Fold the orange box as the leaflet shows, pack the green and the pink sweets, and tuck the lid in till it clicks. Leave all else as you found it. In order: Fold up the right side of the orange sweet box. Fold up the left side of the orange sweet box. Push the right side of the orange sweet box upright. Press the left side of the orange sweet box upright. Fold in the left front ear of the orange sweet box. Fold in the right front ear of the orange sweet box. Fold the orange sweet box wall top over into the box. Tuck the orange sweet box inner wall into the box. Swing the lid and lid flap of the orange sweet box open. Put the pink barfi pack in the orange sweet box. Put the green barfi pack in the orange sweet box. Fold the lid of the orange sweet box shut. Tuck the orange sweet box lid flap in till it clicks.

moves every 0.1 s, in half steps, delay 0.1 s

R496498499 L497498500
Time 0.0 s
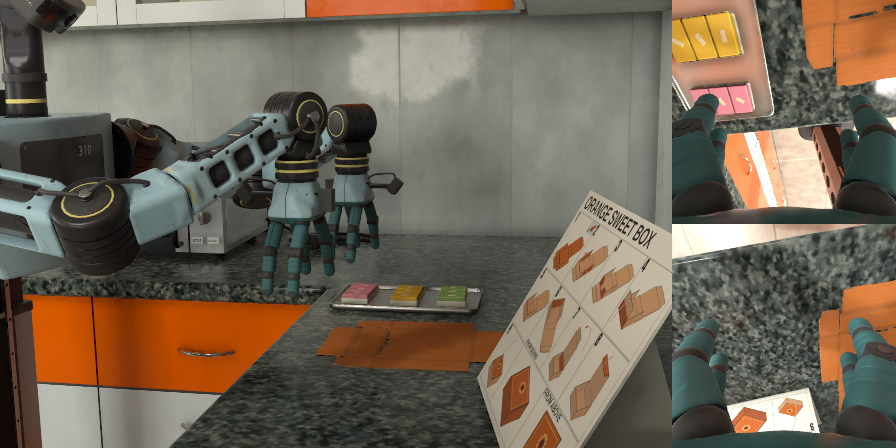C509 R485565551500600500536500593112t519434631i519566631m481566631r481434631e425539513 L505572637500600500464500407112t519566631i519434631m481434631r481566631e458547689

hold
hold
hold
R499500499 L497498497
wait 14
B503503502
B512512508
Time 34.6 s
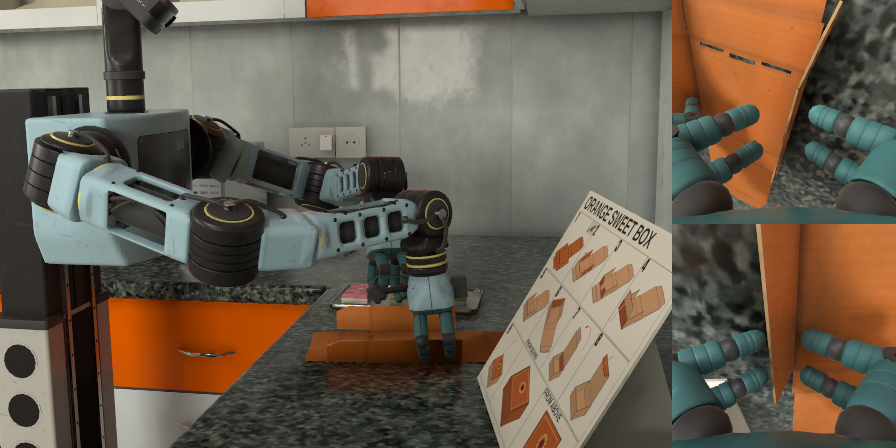C509 R534600564510599499508500600025t519480609i519520609m481521609r481479609e463547525 L520591608505593464488536593036t519526611i519474611m481474610r481527611e490552698

R497498506t500504500i500495500m500495500r500505500
R500498506t500504500i500495500m500495500r500504500
R500498506t500504500m500495500r500504500
R500500506t500504500i500495500m500495500r500504500
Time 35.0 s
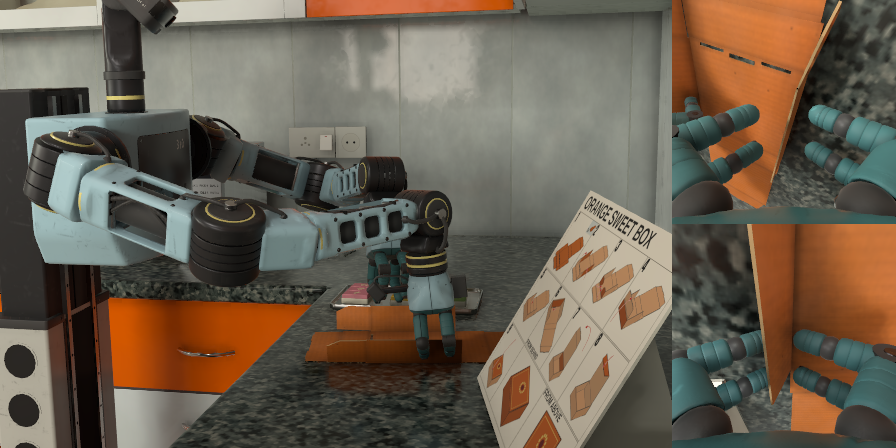C509 R534600565510599499508500600013t519485609i519514609m481515609r481485609e463547526 L520590608505593464488536593036t519526611i519474611m481474610r481527611e490552698

R499500507t500504500i500495500m500495500r500505500
R497500506501500499500t500504500m500495500
Rt500504500i500495500m500495500r500505500
Rt500504500i500498500m500495500r500500501
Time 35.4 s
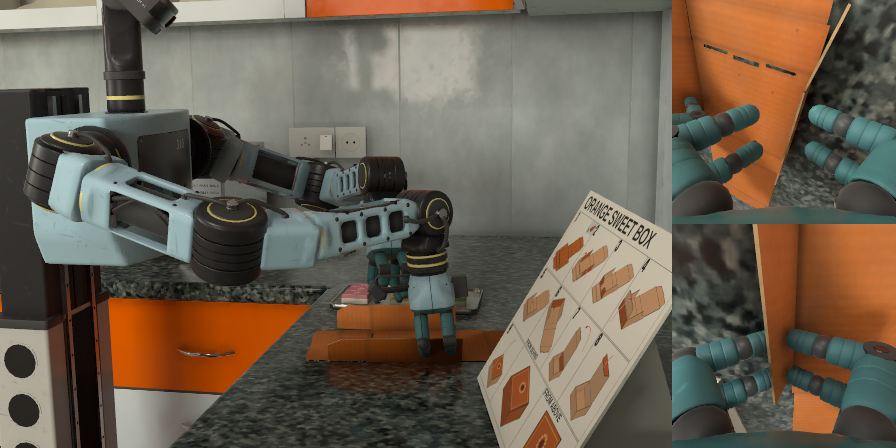C509 R535601566510599499508500600003t519490609i519509609m481509609r481489609e463547526 L520590608505593464488536593036t519526611i519474611m481474610r481527611e490552698

R497498500t500501499i500498498m500498498r500503498
Rt500506494i500489491m500490491r500511491
Rt500511489i500483483m500483483r500518482
Rt500512489i500481481m500482481r500519481
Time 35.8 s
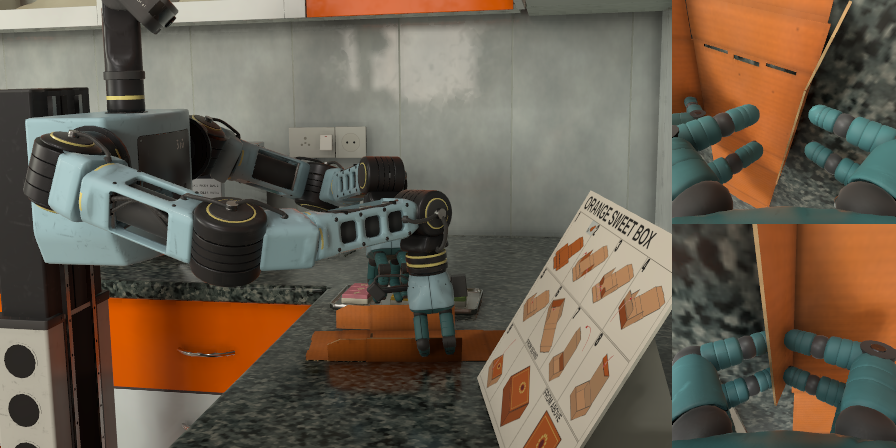C509 R535601566511599499508500600000t519492608i519507608m481506608r481491608e463547526 L520590608505593464488536593036t519526611i519474611m481474610r481527611e490552698

Ri500483484m500483483r500517484
hold
Rt500510492m500484484r500516485
L493500499500498500500
R499500499 L462500498497488500500
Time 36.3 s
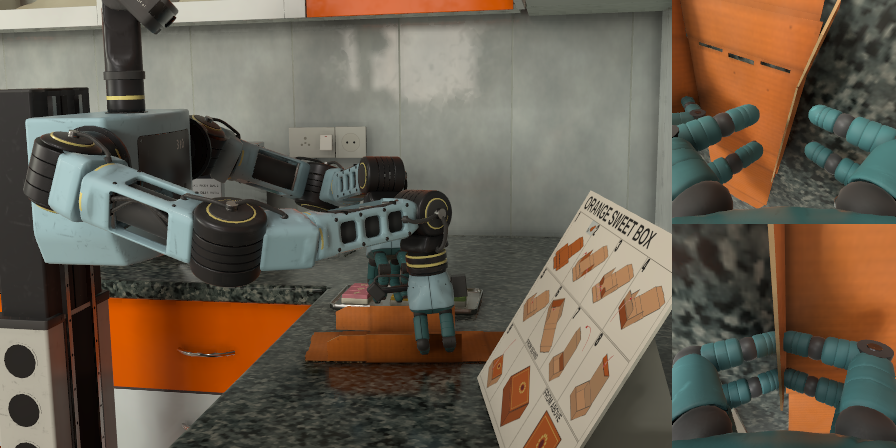C509 R535601566511599499508500600000t519493606i519505606m481505607r481493606e463547526 L520590608504593464488536593036t519526611i519474611m481474610r481527611e490552698

R499502499 L422500497494474497500
R497502500 L398500497491464498500
L395498497490458496500
L419500497491458498500
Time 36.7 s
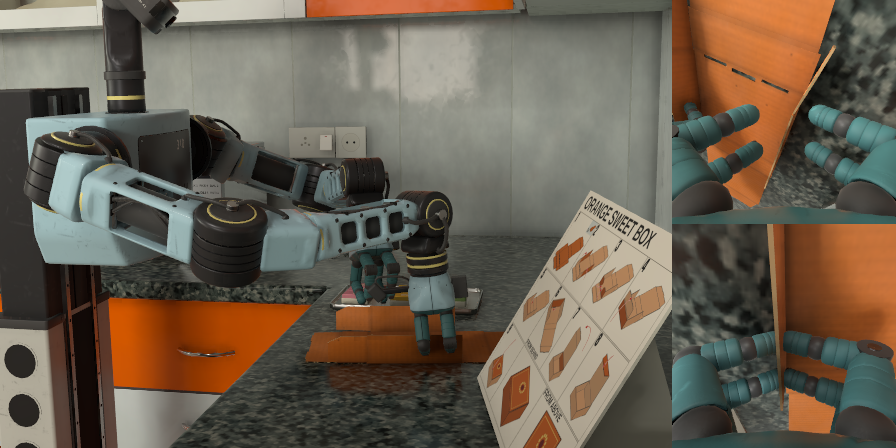C509 R535601566511599500508500600000t519493606i519505606m481505607r481493606e463547526 L512591608509592463479538590036t519526611i519474611m481474610r481527611e488553701

L446502497493460499500
L471514496494468500500
L487528496497472500500
L496544496500476500500
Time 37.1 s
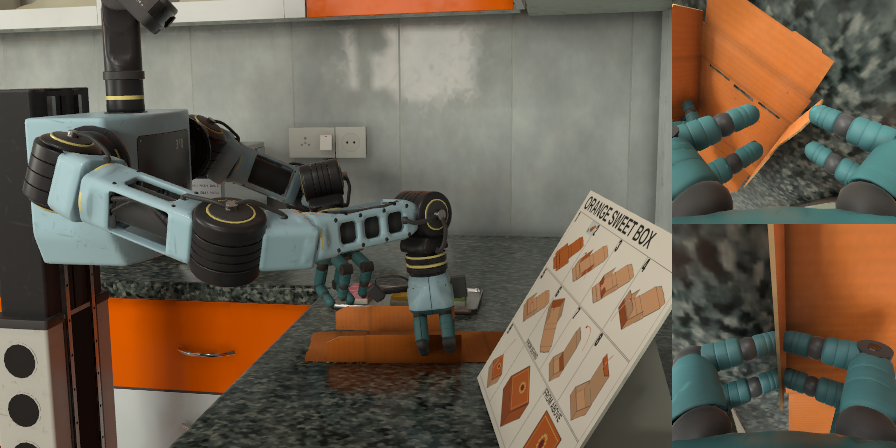C509 R534601566511599499508500600000t519493606i519505606m481505607r481493606e463547526 L502591607519591462460542582036t519526611i519474611m481474610r481527611e485556703

L500554494500478500500
L496546478500478500500
L492528455500478500500
L498510436500476500500e524522425
